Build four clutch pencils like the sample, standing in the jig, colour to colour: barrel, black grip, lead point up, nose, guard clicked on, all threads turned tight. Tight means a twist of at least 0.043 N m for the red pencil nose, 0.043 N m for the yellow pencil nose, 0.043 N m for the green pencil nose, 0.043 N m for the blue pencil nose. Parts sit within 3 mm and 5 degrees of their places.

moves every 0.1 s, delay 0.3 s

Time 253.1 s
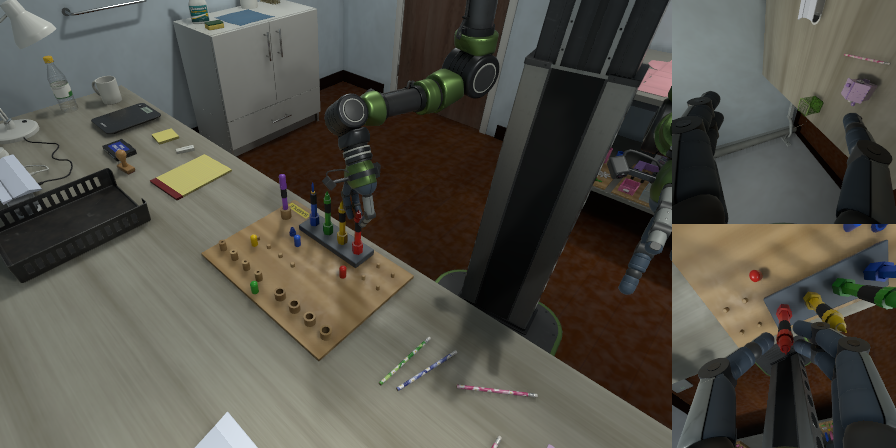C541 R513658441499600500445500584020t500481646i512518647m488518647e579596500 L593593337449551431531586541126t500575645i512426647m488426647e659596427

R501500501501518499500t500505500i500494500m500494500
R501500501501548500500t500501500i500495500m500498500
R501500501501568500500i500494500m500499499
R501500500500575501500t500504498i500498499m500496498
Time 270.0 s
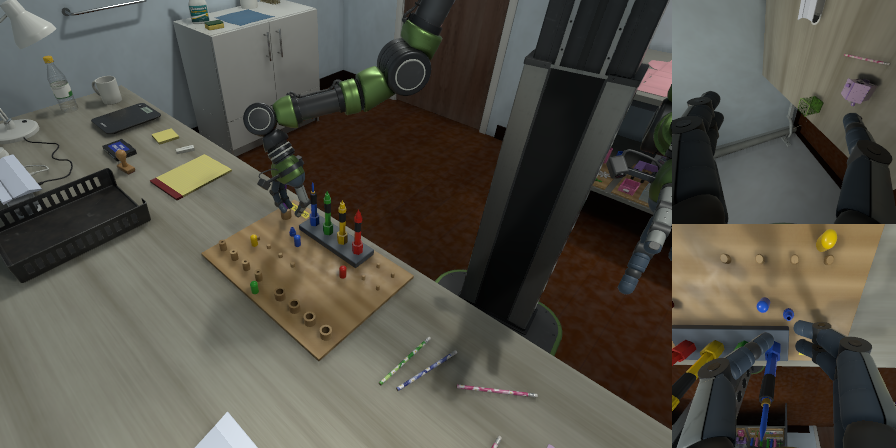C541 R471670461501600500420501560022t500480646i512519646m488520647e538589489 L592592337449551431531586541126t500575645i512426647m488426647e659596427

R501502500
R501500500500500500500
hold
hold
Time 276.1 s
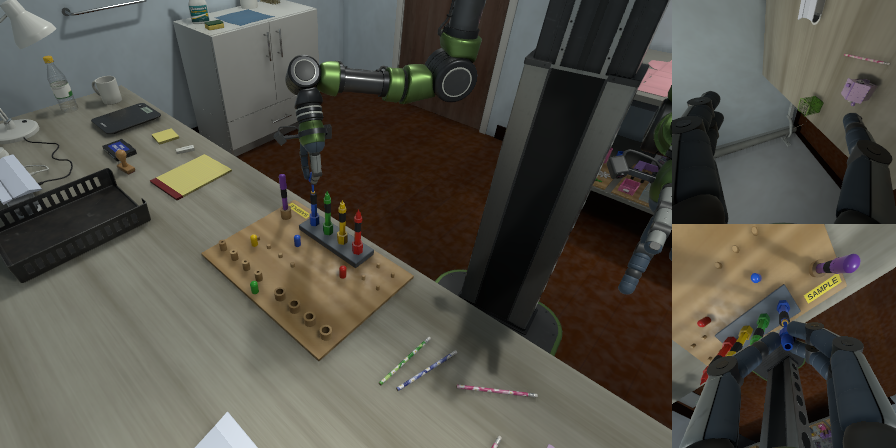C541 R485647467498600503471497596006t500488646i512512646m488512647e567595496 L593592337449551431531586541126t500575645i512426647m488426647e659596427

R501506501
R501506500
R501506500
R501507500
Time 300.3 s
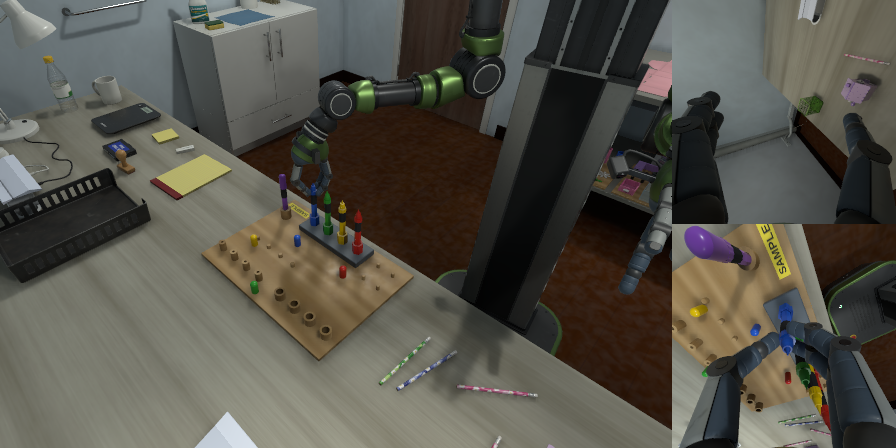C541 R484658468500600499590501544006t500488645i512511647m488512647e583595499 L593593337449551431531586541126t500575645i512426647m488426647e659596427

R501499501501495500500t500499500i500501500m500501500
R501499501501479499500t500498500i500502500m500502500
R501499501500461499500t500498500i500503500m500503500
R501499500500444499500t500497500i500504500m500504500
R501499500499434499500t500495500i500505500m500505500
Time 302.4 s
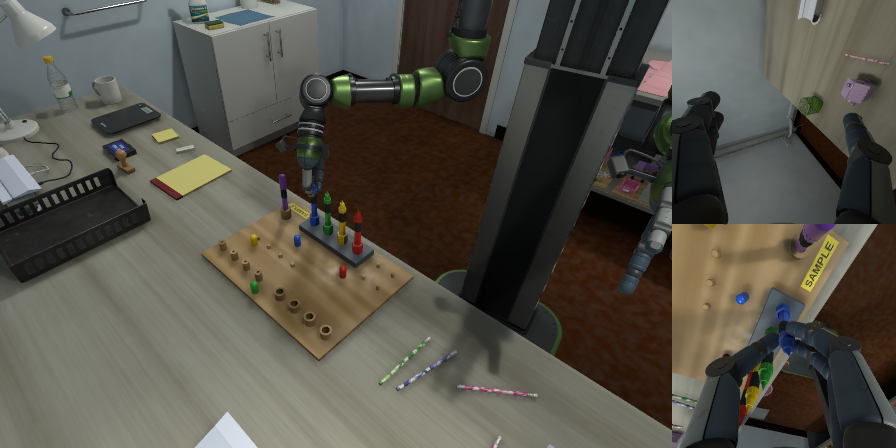C541 R485658468501600501532498595007t500488645i512511646m488513647e575596497 L593592337449551431531586541126t500575645i512426647m488426647e659596427

R500499500500519502500t500499500i500501500m500501500
R501499500500489501500t500498500i500502500m500502500
R501499500500464500500t500497500i500503500m500503500
R501499501500446499500t500496500i500504500m500504500
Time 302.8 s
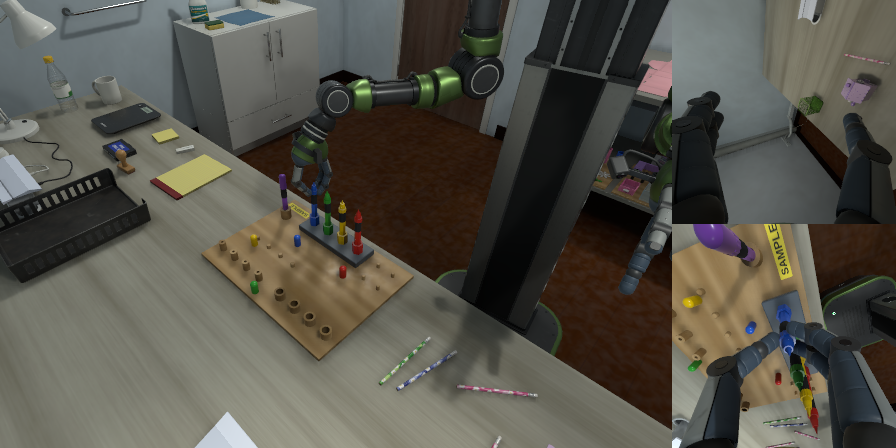C541 R485658468501600501587499550007t500488645i512511647m488513647e582595499 L593593337449551431531586541126t500575645i512426647m488426647e659596427

R500499501499435499500t500495500i500505500m500504500
R500499500499429499500m500502500
R499498500498426500500
R500498500499425499500
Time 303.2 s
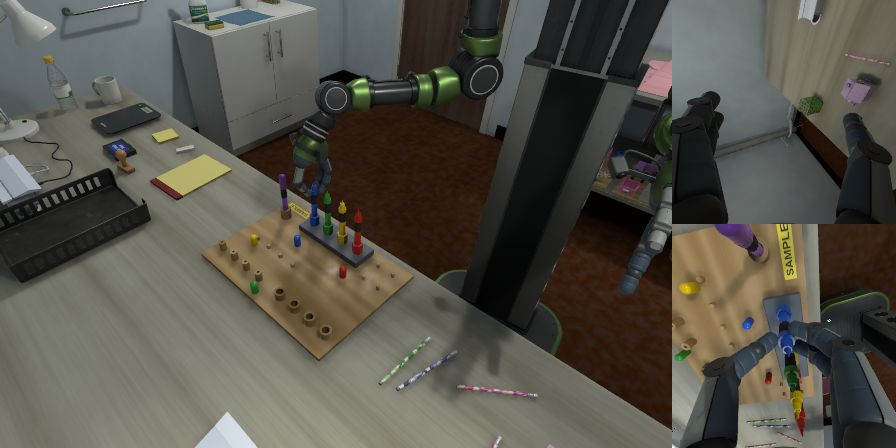C541 R485658468500600501570499572013t500484646i512514647m488516647e581595498 L593593337449551431531586541126t500575645i512426647m488426647e659596427

R500498501499425499500
R501499501499435499500t500505500i500495500m500494500
R501499500499457499500
R501499500500491499500t500505500i500495500m500494500
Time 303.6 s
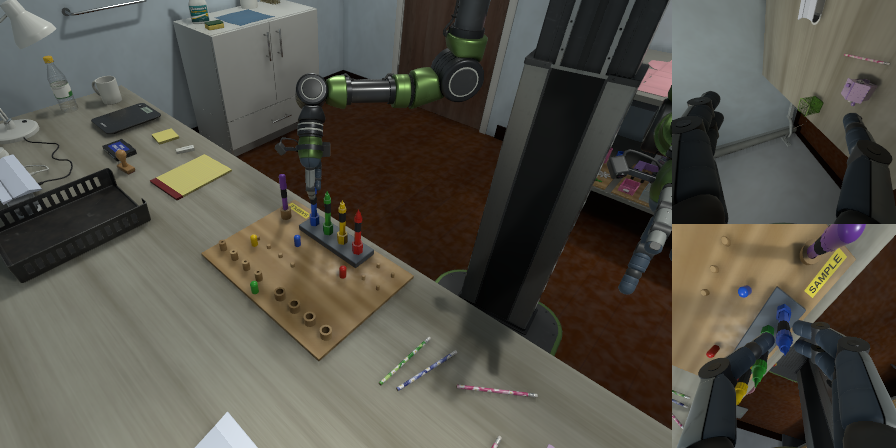C541 R485658468499600501493499600020t500481646i512518647m488518647e569596496 L593593337449551431531586541126t500575645i512426647m488426647e659596427

R501499500501528499500t500506500i500495500m500494500
R501499501501556500500t500501500i500495500m500499500
R502500501500571501500i500495500
R502500501500576501500t500504498i500499499m500496498
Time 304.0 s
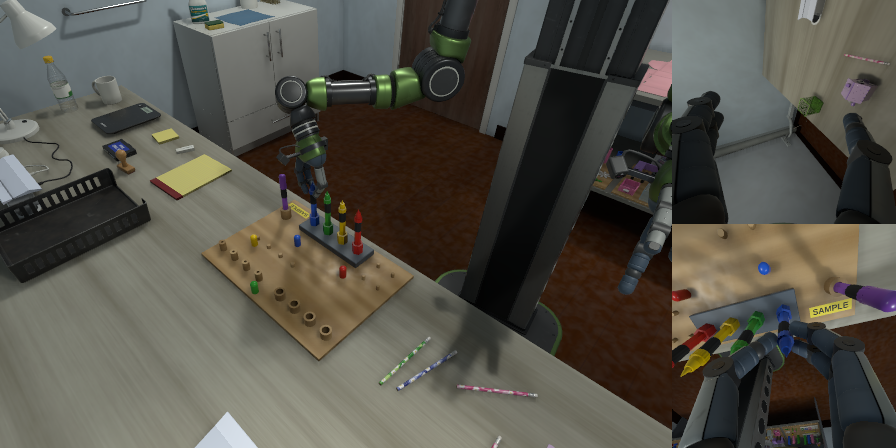C541 R485658468500600500440500580011t500485646i512513647m488514647e559595495 L592593337449551431531586541126t500575645i512426647m488426647e659596427

R501500500500577501500t500508497i500498498m500493497
R500500500500574502500t500510496i500497498m500492497
R500500500500569502500t500509497i500495498
R500499500500562503500t500507497i500495498m500494498
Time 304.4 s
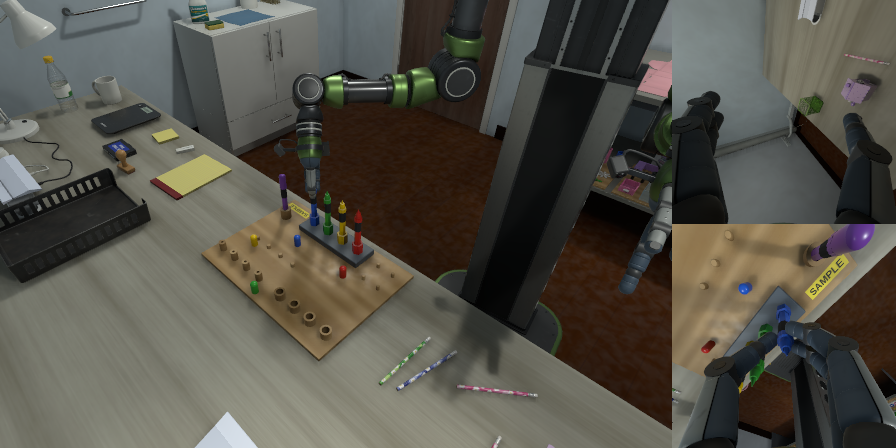C541 R485658468501600501508499600009t500485646i512510647m488513647e571596496 L593592337449551431531586541126t500575645i512426647m488426647e659596427

R500498500500544503500t500502499i500498499m500497499
R500498499499521502500t500499500i500501500m500501500
R500499500499491501500t500498500i500502500m500502500
R501499500500466500500t500497500i500503500m500503500
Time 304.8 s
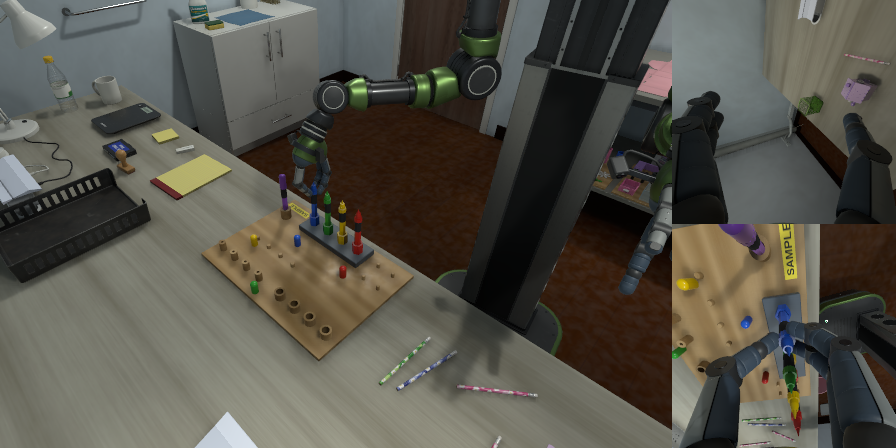C541 R485658468501600501579498562007t500488645i512511646m488512647e581595499 L593593337449551431531586541126t500575645i512426647m488426647e659596427

R501499501500448500500t500496500i500504500m500504500
R500499501500436499500t500496500i500505500m500505500
R500499500499429499500m500503500
R499499500499426499500
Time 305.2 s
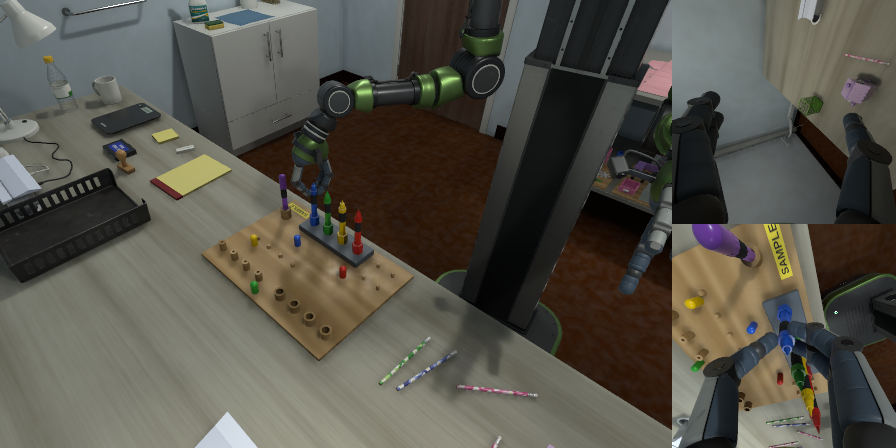C541 R485658468500600500581500558011t500485645i512513646m488514647e582595499 L593593337449551431531586541126t500575645i512426647m488426647e659596427

R500499500499425499500
R500498501499425499500
R501498501499433499500t500505500i500495500m500494500
R501498501499455499500
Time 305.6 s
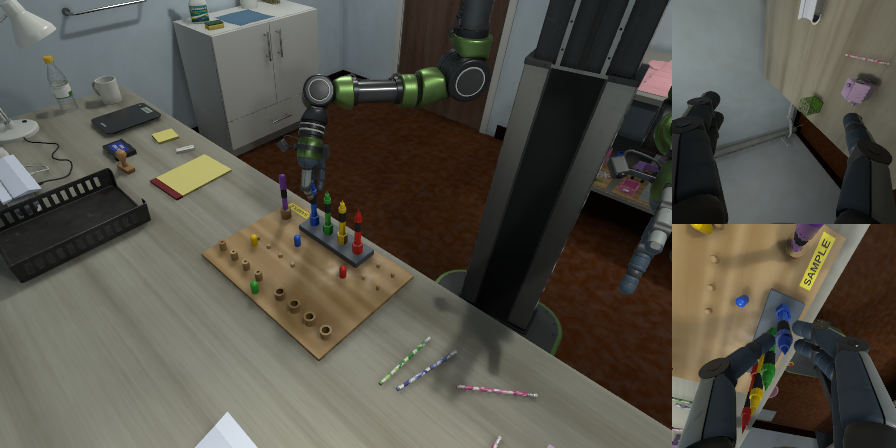C541 R485658468500600501517499599019t500481645i512517646m488518647e573596497 L593593337449551431531586541126t500575645i512426647m488426647e659596427

R502499500500487499500t500505500m500494500
R501500500500525499500t500505500i500495500m500494499
R501500500501554500500t500500499i500495500m500499499
R501500501500570500500t500499500i500495500
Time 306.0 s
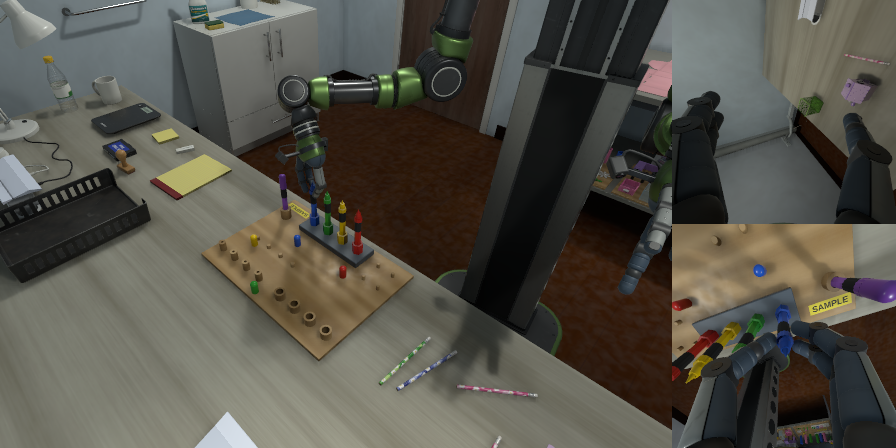C541 R485658468499600500443500582013t500484646i512515647m488515647e560595495 L592593337449551431531586541126t500575645i512426647m488426647e659596427

R502500501500575501500i500495500
R501500501500577502500t500503499i500500499m500497499
R501500500500575502500t500507498i500499499m500495499
R500499500500569502500t500510496i500498498m500493498
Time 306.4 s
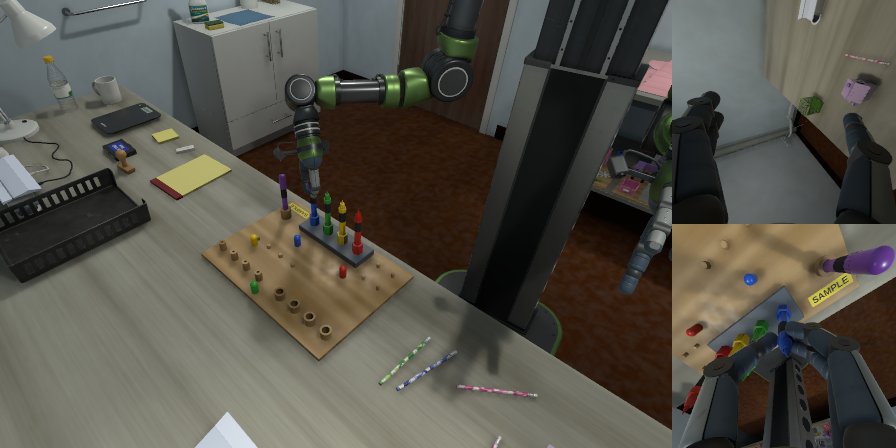C541 R485658468501600501483499599010t500485646i512510647m488513647e567595496 L593592337449551431531586541126t500575645i512426647m488426647e659596427

R500499500500563502500t500508497i500497499
R499499500500546503500
R499499499500527503500m500492497
R500499500
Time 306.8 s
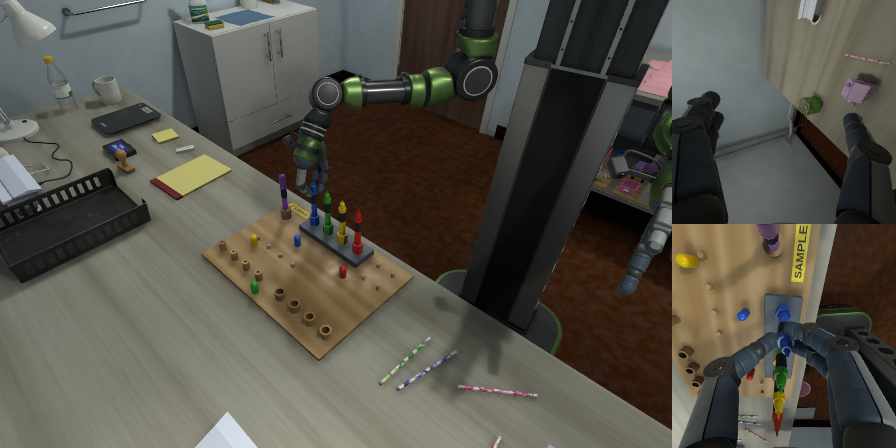C541 R485658468501600501565498576007t500486645i512508646m488513647e580596498 L593593337449551431531586541126t500575645i512426647m488426647e659596427

Rt500505498i500501500
Ri500500499m500491497
Ri500500499m500492497
R501498499499499500500t500502499i500499500m500496499
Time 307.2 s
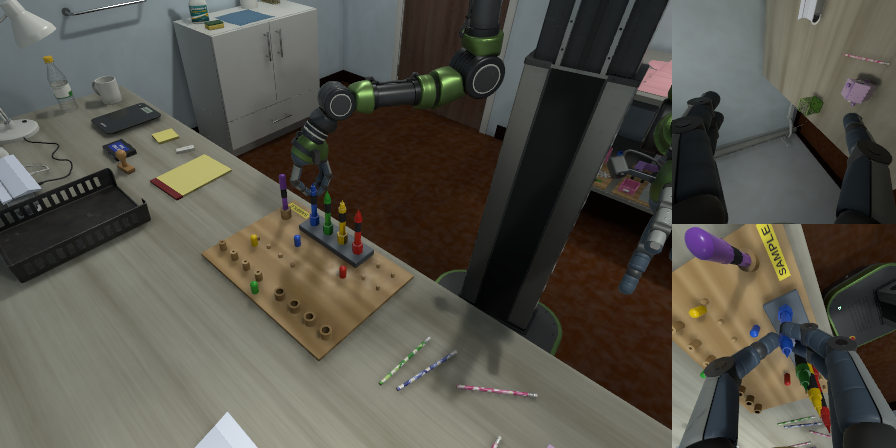C541 R484658468500600500590500544005t500487645i512507645m488513647e583595499 L593592337449551431531586541126t500575645i512426647m488426647e659596427

R502498499499498500500t500499500i500500501m500501500
R502498499499485499500t500498500i500502501m500502500
R502499500500466499500t500497500i500504500m500503500
R502499500500449500500t500496500i500505500m500503500
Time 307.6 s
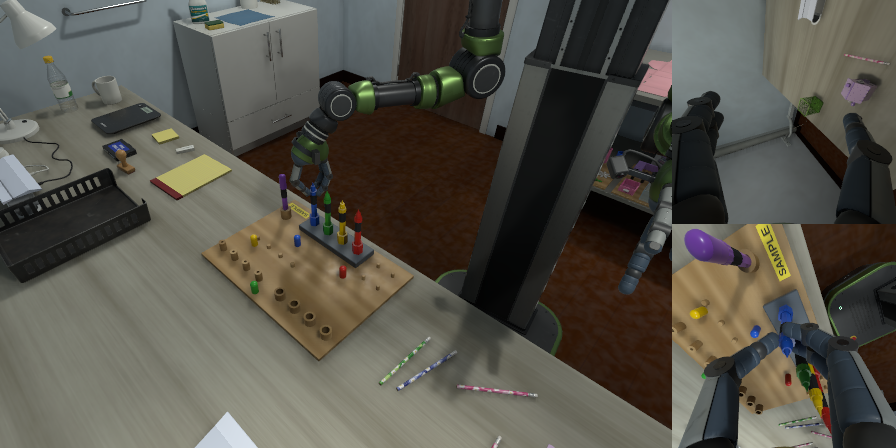C541 R484658468499600500590500544006t500487645i512507645m488514647e583595499 L593593337449551431531586541126t500575645i512426647m488426647e659596427

R501499500499437500500t500496500i500510500m500503499
R501499500499430500500i500511501
R499499500499426500500i500508501m500501499
R500499501499425500500i500503501
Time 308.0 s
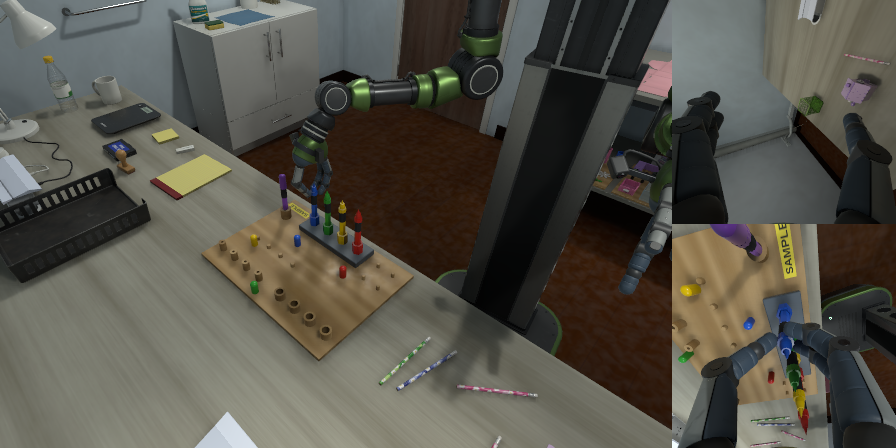C541 R485658468501600500572499569012t500484645i512509645m488517647e581595498 L593593337449551431531586541126t500575645i512426647m488426647e659596427

R500498501499425499500
R501498501499432499500t500504500i500496500m500496500
R501498500499453499500i500495500
R501499501500483499500i500495500m500496500
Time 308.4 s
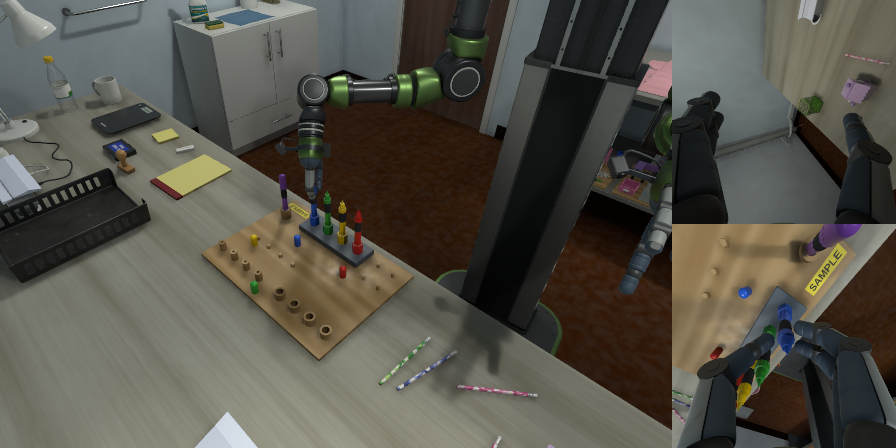C541 R485658468500600500497499600020t500481645i512519646m488518646e570596496 L593593337449551431531586541126t500575645i512426647m488426647e659596427

R501500501501521499500t500504500i500495500m500495500
R501500501501551500500i500495500
R501500500500569500500t500504500i500495500m500495500
R502499500500575501500t500501500i500499500m500499500
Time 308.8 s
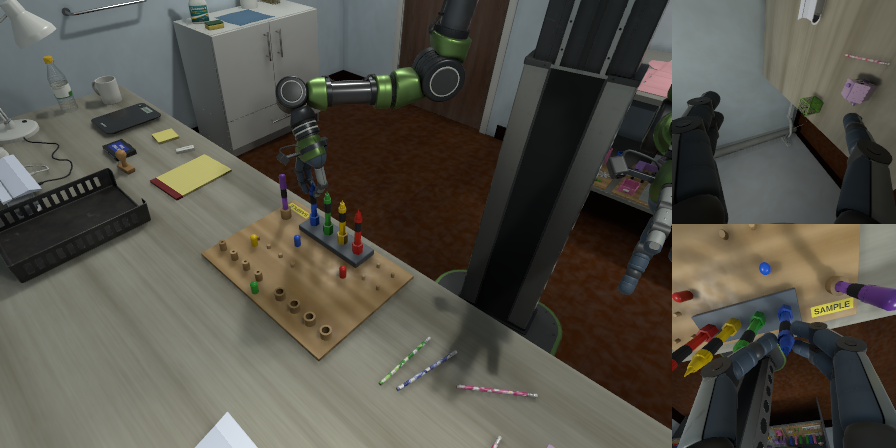C541 R485658467500600499440501580013t500484645i512515647m488515646e559595495 L592593337449551431531586541126t500575645i512426647m488426647e659596427

R501500500500577501500t500504498i500498498m500497498
R501500500500575501500t500508496i500497498m500493497
R501500500500570502500t500509496i500497498m500491496
R501499500500564502500
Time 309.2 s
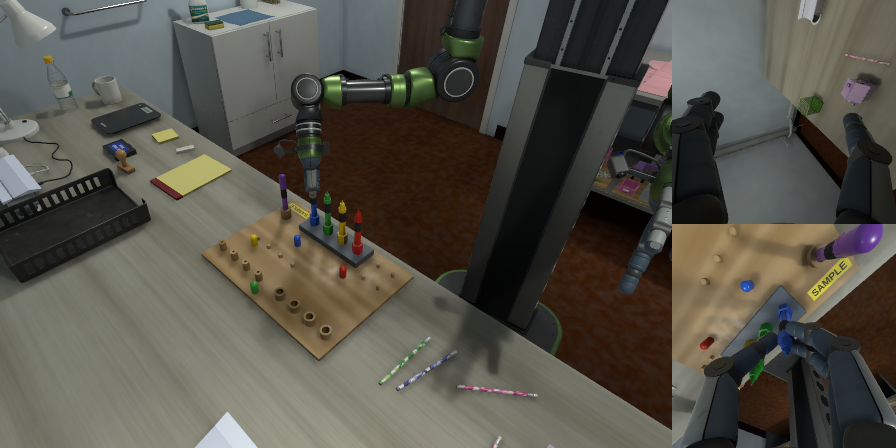C541 R485658468501600500503500600009t500486646i512510647m488513647e570596496 L593592337449551431531586541126t500575645i512426647m488426647e659596427

R500498500500549502500
R500498500499529502500
Rm500490496
R501499500i500501501m500489496
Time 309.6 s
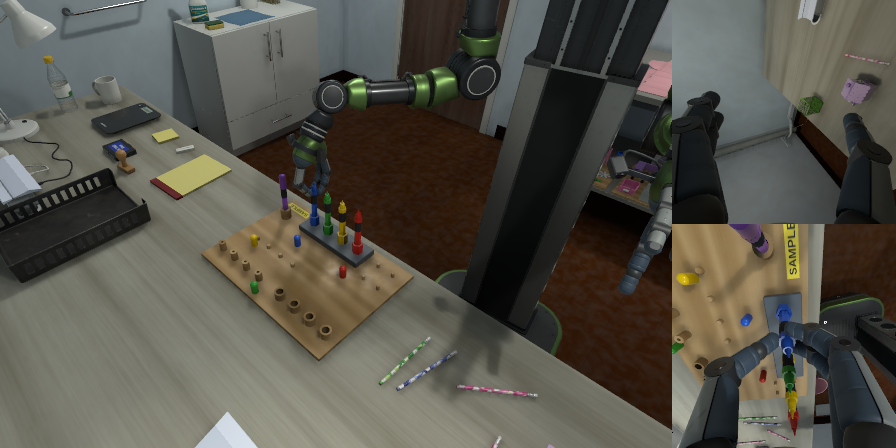C541 R485658468501600500576499565006t500487644i512509645m488513646e581595498 L593593337449551431531586541126t500575645i512426647m488426647e659596427

hold
hold
Rt500503499m500495498
Rt500499500i500500499m500501500
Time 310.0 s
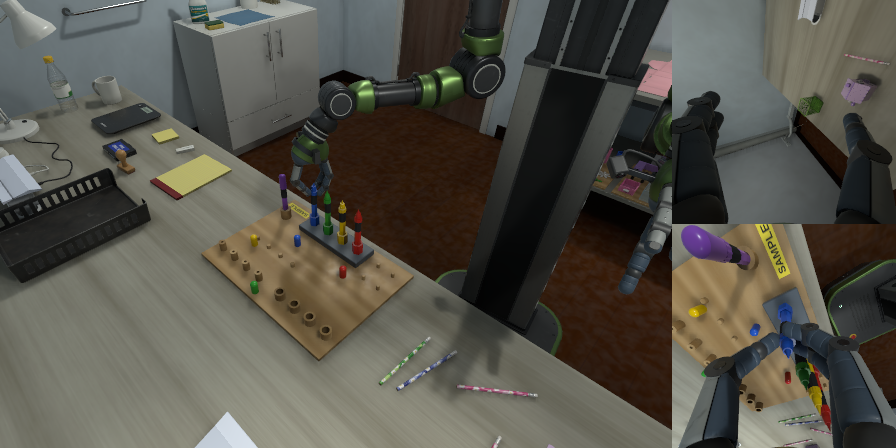C541 R485658468500600499590500544005t500488644i512507644m488514647e583595499 L593592337449551431531586541126t500575645i512426647m488426647e659596427

Rt500498500i500502500m500502500
R501499500501499500500t500497500i500504500m500502500
Rt500496500i500505501m500503500
Rt500495500i500510501m500504500
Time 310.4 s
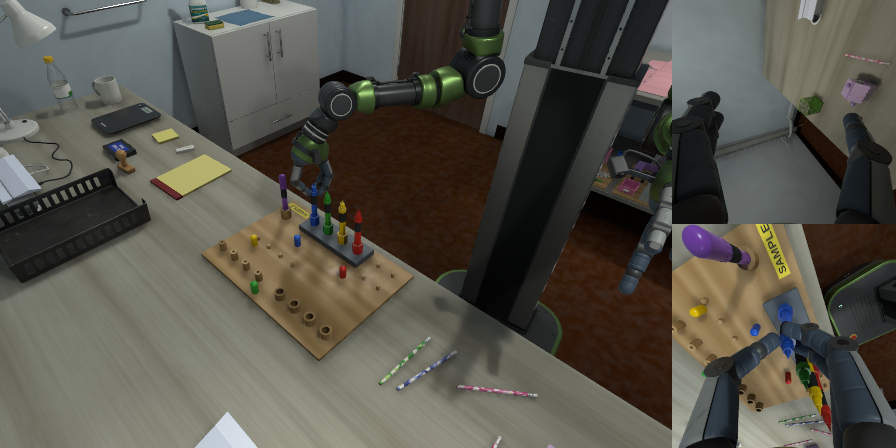C541 R485658468500600499590501544007t500487645i512506644m488516647e583595499 L593592337449551431531586541126t500575645i512426647m488426647e659596427

Rt500496501i500512502m500502500
Rt500497501i500512502
Rt500498501i500506501
Ri500501500
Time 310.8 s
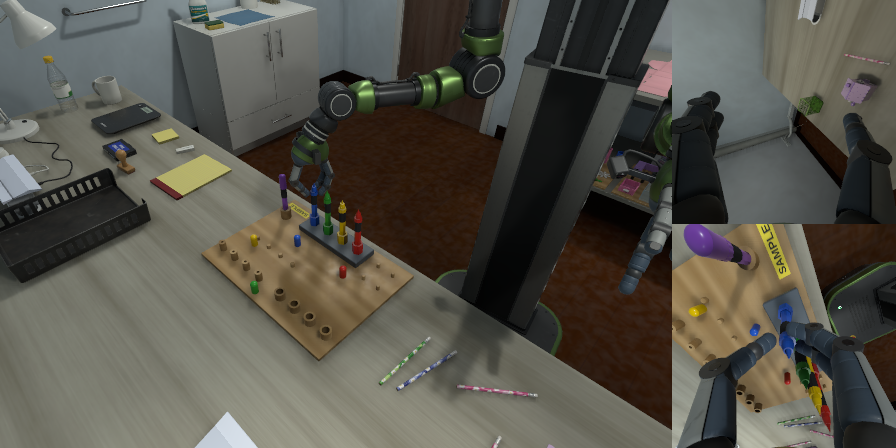C541 R485658468500600500590500544017t500482645i512513645m488520647e583595499 L593593337449551431531586541126t500575645i512426647m488426647e659596427

hold
hold
R501493501i500499500
R501482501
R501466501
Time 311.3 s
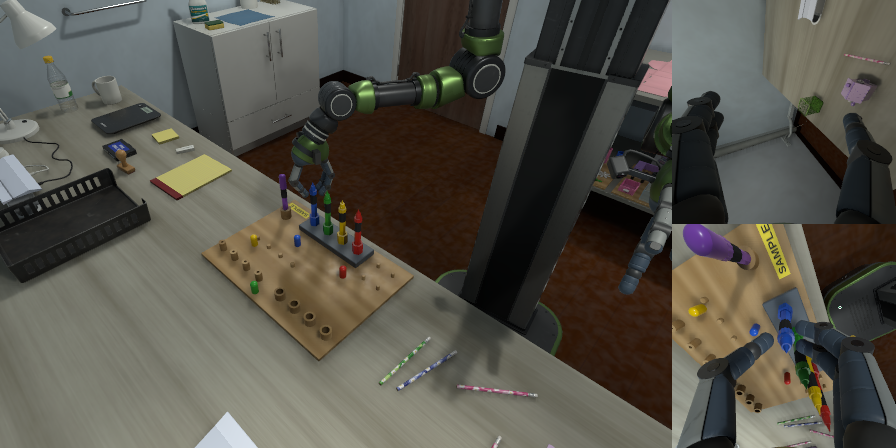C541 R485658468500600500590500544023t500480646i512520646m488520647e583595499 L593593337449551431531586541126t500575645i512426647m488426647e659596427

R501453501
R499454499
R497466496500498500500m500499500
R492488489500493499500
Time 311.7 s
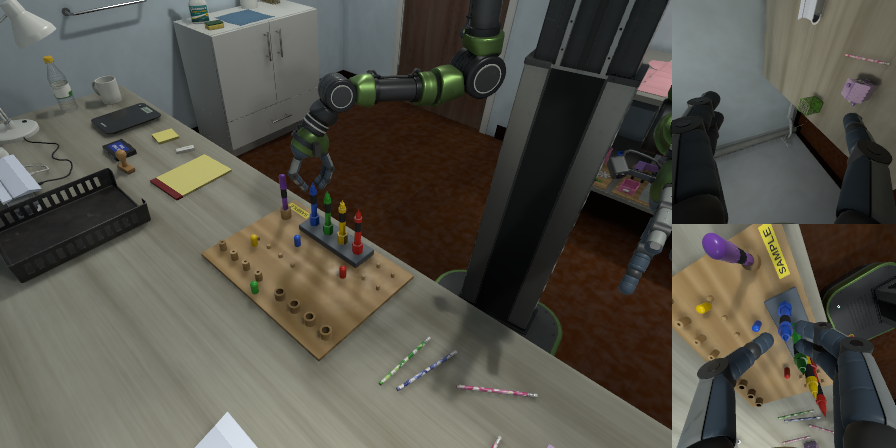C541 R485651468500600500590500544022t500480646i512520646m488520647e583595500 L593593337449551431531586541126t500575645i512426647m488426647e659596427

R486511481500487499500
R481529473500482499500
R477540466499479500500
R479543467499481501500
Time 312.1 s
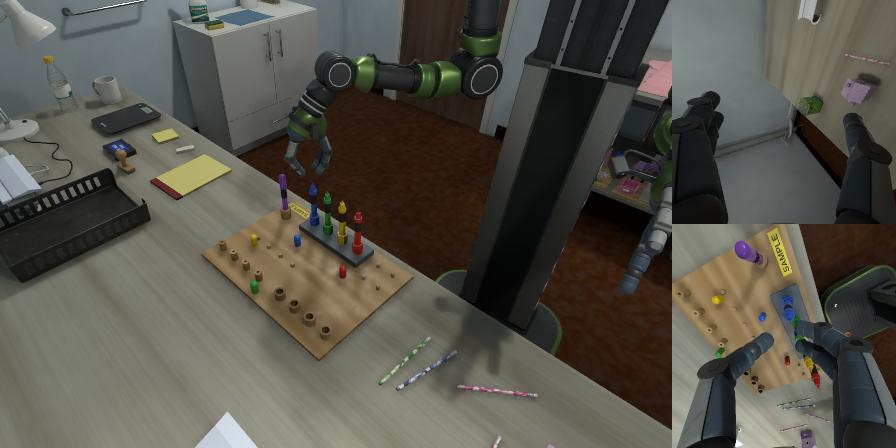C541 R483641465500600500588500548022t500480646i512520646m488519647e581595499 L593593337449551431531586541126t500575645i512426647m488426647e659596427

R485541474499485501500
R492544485499491501500
R497551494
R500552498
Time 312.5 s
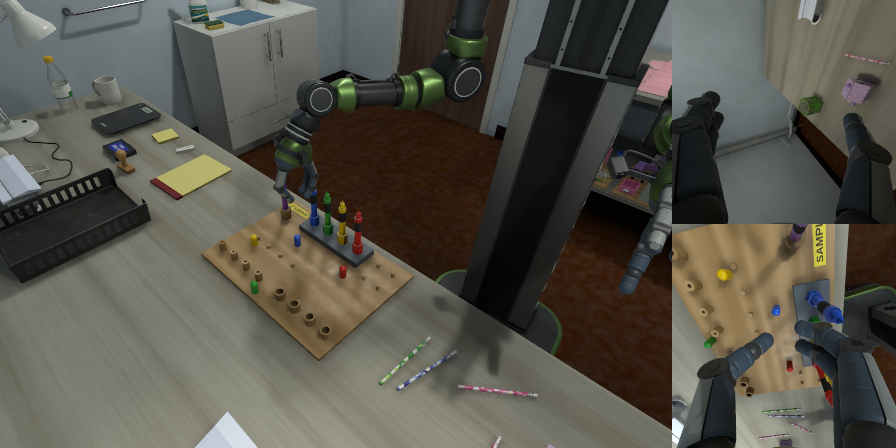C541 R476654455500600500575500567022t500480646i512520646m488519647e571596496 L593593337449551431531586541126t500575645i512426647m488426647e659596426

R501544500
R501528500
R502514501
R501504501
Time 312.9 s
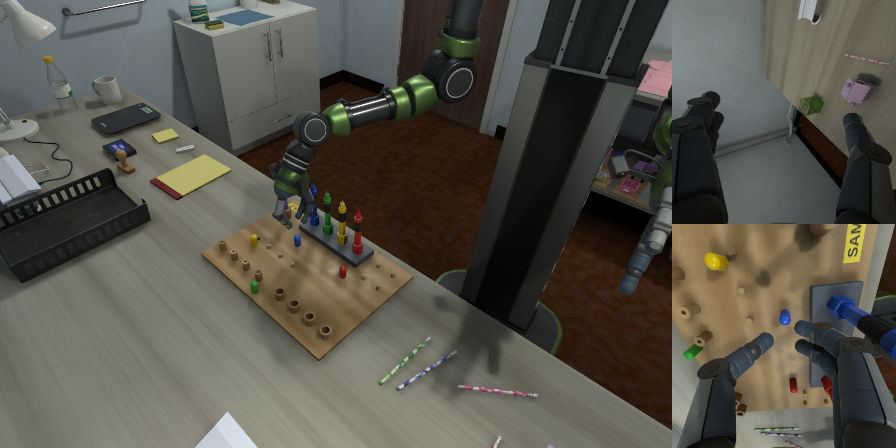C541 R474671452500600500571500571022t500480646i512520646m488519647e565595494 L593592337449551431531586541126t500575645i512426647m488426647e659596427

hold
hold
R501500500
R500508500
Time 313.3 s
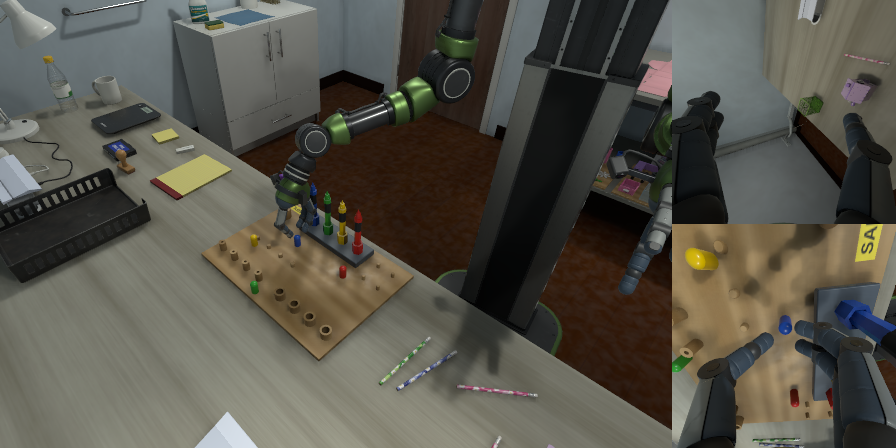C541 R474677452500600499571500571022t500480646i512520646m488519647e564595493 L593593337449551431531586541126t500575645i512426647m488426647e659596427

R500516500
R500520500
R500518501
R501513501
R501508501
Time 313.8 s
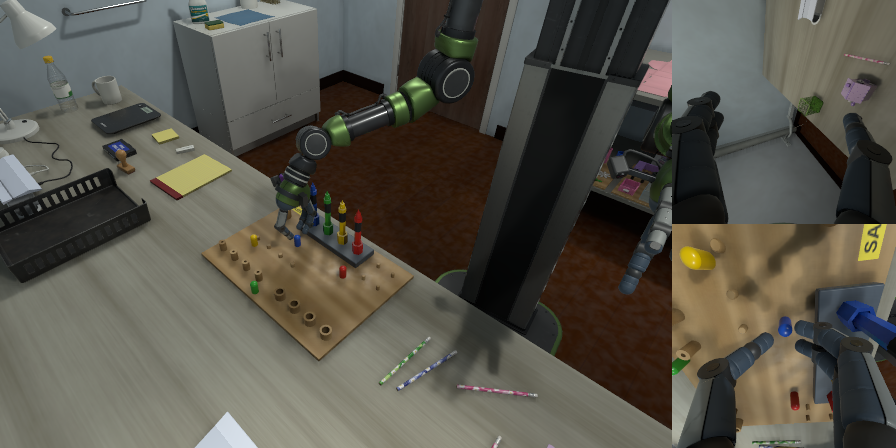C541 R474679452500600499571501571022t500480646i512520646m488519647e563595493 L593593337449551431531586541126t500575645i512426647m488426647e659596427

hold
hold
hold
Rt500504500i500497501m500495500
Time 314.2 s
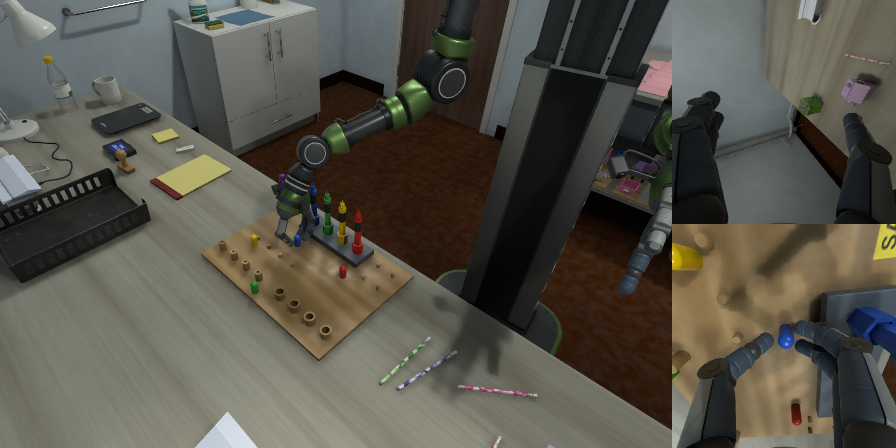C541 R474685452500600499571500571022t500480646i512520646m488519647e561595492 L593593337449551431531586541126t500575645i512426647m488426647e659596427

Rt500505500i500496501m500494500
Rt500505500i500495500m500494500
Rt500505500i500494500m500494500
Rt500505500i500494500m500494500
Rt500505500i500494500m500494500
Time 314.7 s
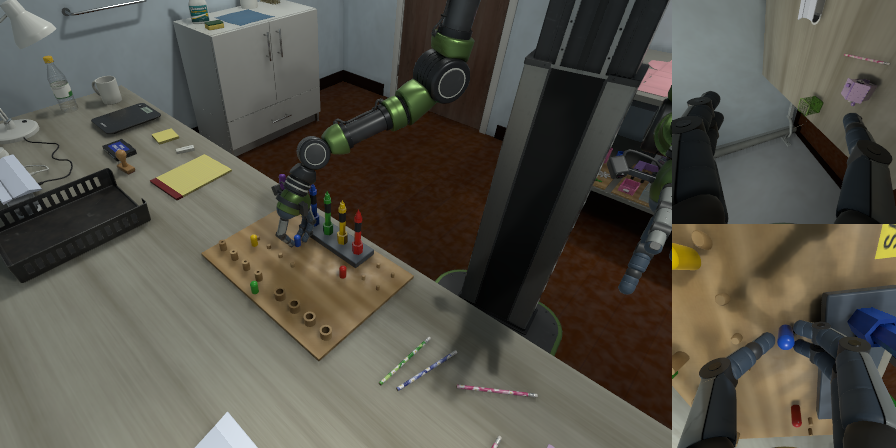C541 R474685452500600499571501571017t500483646i512518647m488516647e561595492 L593593337449551431531586541126t500575645i512426647m488426647e659596427

Rt500502499i500498499m500497499
R501500500t500505497i500496497m500495497
Rt500508496i500495497m500494497
R500498500
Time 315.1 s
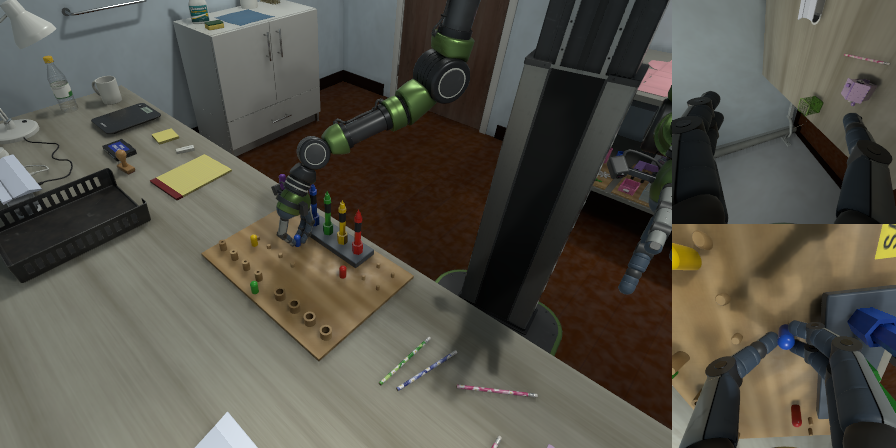C541 R474685452500600499571501571009t500486646i512513648m488511648e561595492 L593593337449551431531586541126t500575645i512426647m488426647e659596427

R500496500
R501491501
R501488501
R501486501
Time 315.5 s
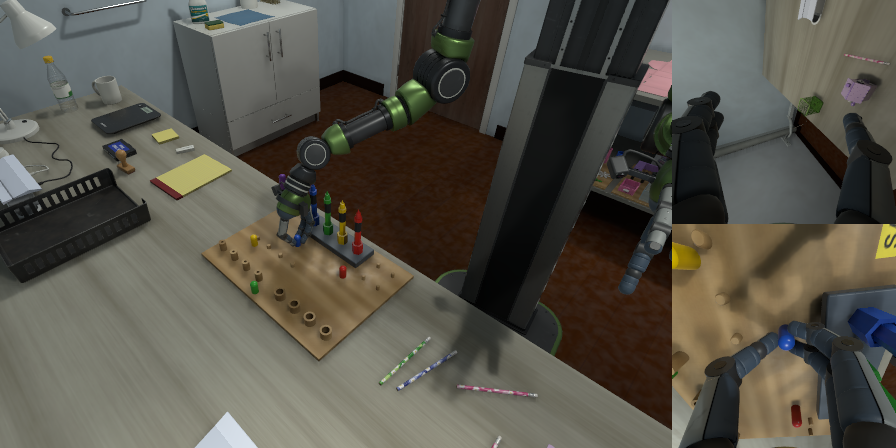C541 R474685452500600499571501571007t500487645i512513646m488511647e561595492 L593593337449551431531586541126t500575645i512426647m488426647e659596427

R501487501
R501491501
hold
hold
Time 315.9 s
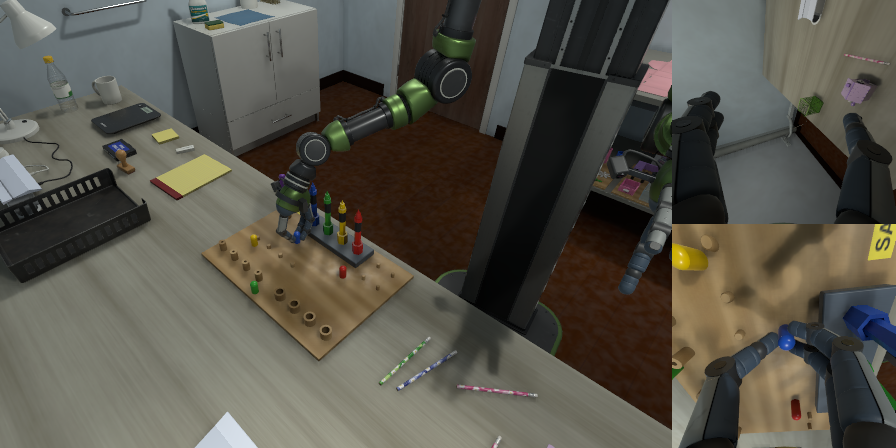C541 R474682452500600499571501571007t500487645i512513646m488511647e562595492 L593592337449551431531586541126t500575645i512426647m488426647e659596427

R501499500
hold
R501497500
R501489500
R501479501
R501463501
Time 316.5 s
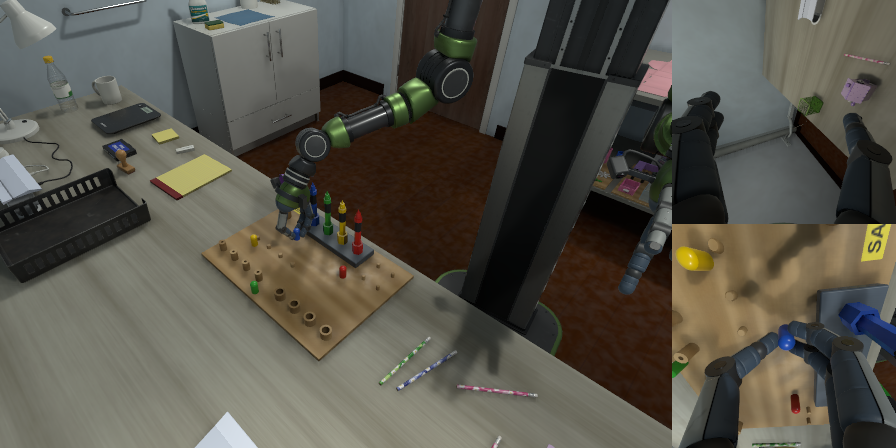C541 R474680452500600499571501571007t500487645i512513646m488511647e563595493 L593593337449551431531586541126t500575645i512426647m488426647e659596427

R502451503
R505443508500500499500
R510442514
R515444522501500498500
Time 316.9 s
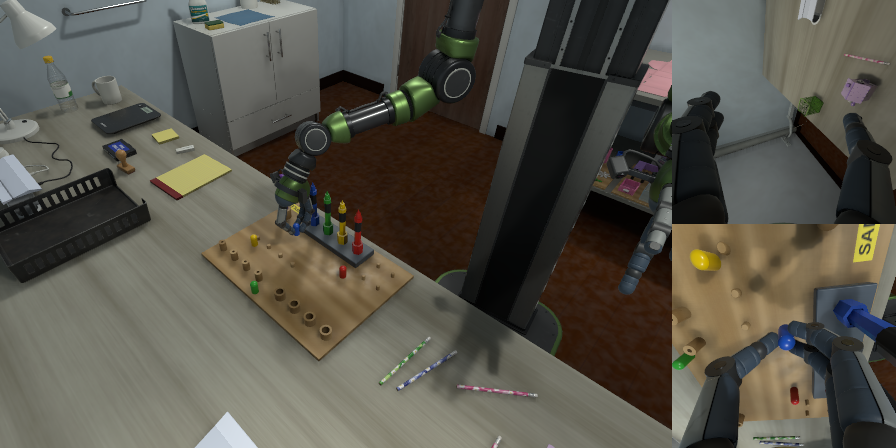C541 R474674452500600499571501571007t500487645i512513646m488511647e565595493 L593593337449551431531586541126t500575645i512426647m488426647e659596427

R519449527501500497500
R521460531
R521473530500500497500
R517490524
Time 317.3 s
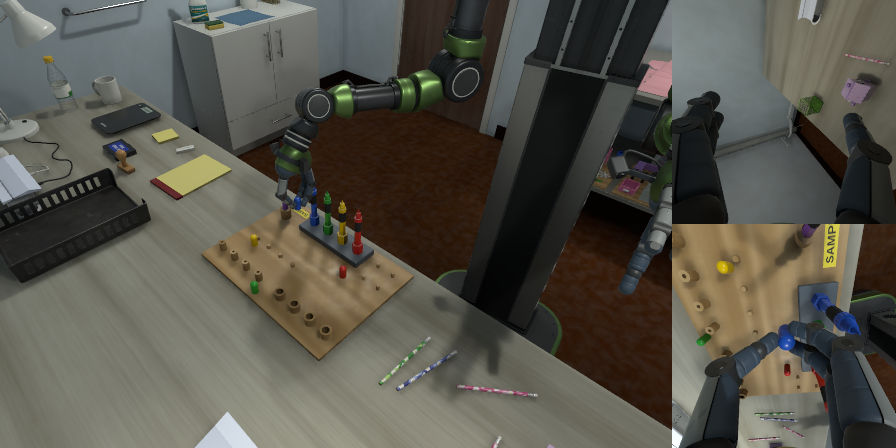C541 R477654456500600499571500571007t500487645i512513646m488511647e571596496 L593593337449551431531586541126t500575645i512426647m488426647e659596427

R511501516501499498500
R506505508
hold
hold
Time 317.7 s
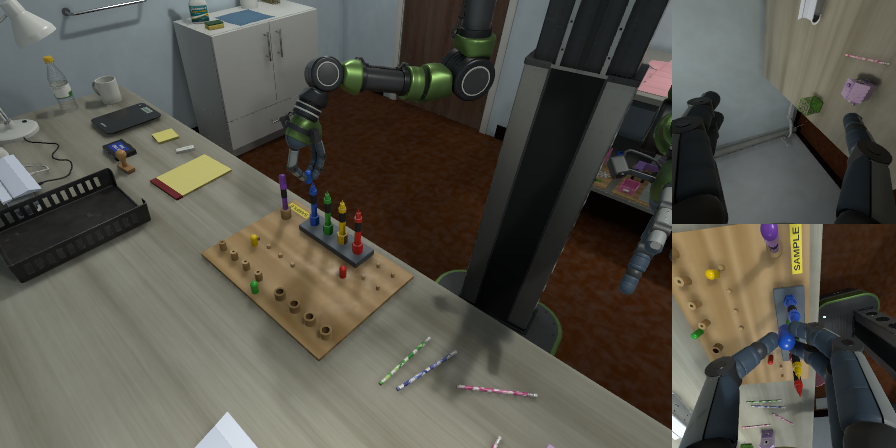C541 R483644466503600500571498571007t500487645i512513646m488511647e577596498 L593592337449551431531586541126t500575645i512426647m488426647e659596427

hold
hold
R501500501499501500500
R501501501498501499500
